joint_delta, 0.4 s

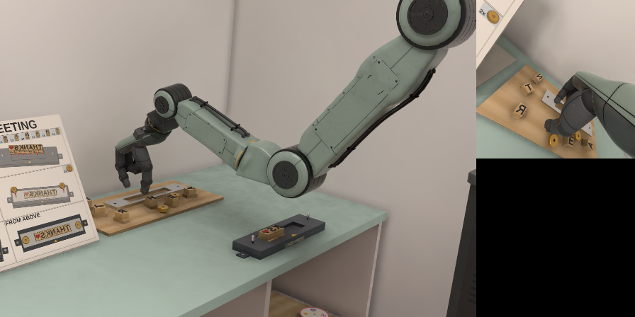R joints -6 30 82 -9 -76 4, 764 56 86, -1 -11 -99, 100 0 -1, 27, tips 19 24 149, 20 88 150, 8 52 89, -13 48 80. Torso joints 647. Base. Camera -391 1104 585, 60 -75 -26, -76 -64 8

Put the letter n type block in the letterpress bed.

R551590289734670608501t500500500i500499500m500500500r500500500 B500500500
